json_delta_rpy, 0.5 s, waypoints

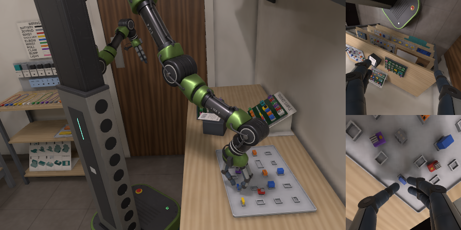R 19 -679 42, 1 -10 -100, 5 -99 10, 15, tips 0 -17 145, 12 16 147, -12 16 146. L 441 189 317, 0 -48 -88, 68 64 -35, 126, tips 0 75 145, 12 -74 147, -12 -74 147. Base. Camera -617 -991 679, 66 61 -44, 64 -76 -10

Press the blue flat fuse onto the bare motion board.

{"right": {"position": {"x": -0.4, "y": 0.1, "z": -12.8}, "rotation": {"roll": 0.0, "pitch": 0.1, "yaw": 0.5}, "grip": 0.00, "thumb": {"thumb_x": 0.0, "thumb_y": 11.6, "thumb_z": -4.2}, "index": {"index_x": 0.0, "index_y": -9.4, "index_z": -2.8}, "middle": {"middle_x": 0.0, "middle_y": -8.8, "middle_z": -2.7}}, "left": {"position": {"x": 0.0, "y": -0.2, "z": 0.0}, "rotation": {"roll": 0.0, "pitch": 0.1, "yaw": 0.0}}, "base": {"forward": 0.1, "left": 0.0, "turn_left": 0.0}}
